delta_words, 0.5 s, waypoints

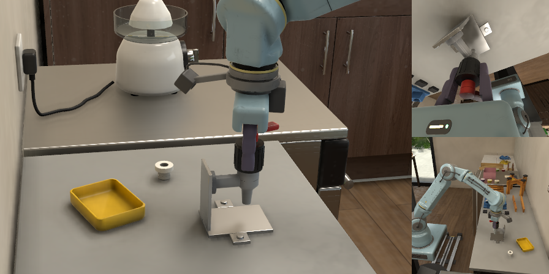R 69 390 844, 0 100 -1, 9 1 100, 36. Camera 495, 1 41 91, 100 -3 0

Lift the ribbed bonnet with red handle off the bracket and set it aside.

R left 16 near 8 ccw 62 close 36
